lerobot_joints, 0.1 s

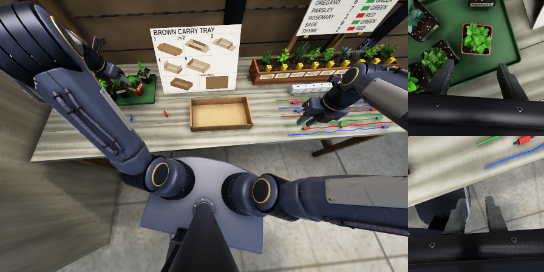R joints 6 3 -7 110 -21 65 -3, 358 -336 163, 0 0 -100, 0 -100 0, 26. L joints -3 21 -53 90 24 53 -68, 448 490 146, 34 -6 -94, -17 -99 0, 61. Torso joints 453. Base. Camera 28 11 642, 38 7 -92, 18 -98 0
{"right_j1.pos": 5.7, "right_j2.pos": 2.9, "right_j3.pos": -6.5, "right_j4.pos": 109.7, "right_j5.pos": -21.5, "right_j6.pos": 64.8, "right_j7.pos": -3.3, "right_grip.pos": 24, "left_j1.pos": -3.3, "left_j2.pos": 21.4, "left_j3.pos": -52.8, "left_j4.pos": 90.0, "left_j5.pos": 24.2, "left_j6.pos": 52.7, "left_j7.pos": -67.7, "left_grip.pos": 56, "t1.pos": 452.7, "forward.pos": 0.0, "left.pos": 0.0, "turn_left.pos": 0.0}

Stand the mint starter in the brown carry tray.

{"right_j1.pos": 5.7, "right_j2.pos": 2.9, "right_j3.pos": -6.5, "right_j4.pos": 109.7, "right_j5.pos": -21.5, "right_j6.pos": 64.8, "right_j7.pos": -3.3, "right_grip.pos": 24, "left_j1.pos": -0.4, "left_j2.pos": 27.4, "left_j3.pos": -49.9, "left_j4.pos": 88.1, "left_j5.pos": 29.1, "left_j6.pos": 49.6, "left_j7.pos": -68.6, "left_grip.pos": 65, "t1.pos": 452.3, "forward.pos": 0.1, "left.pos": -0.2, "turn_left.pos": 0.0}
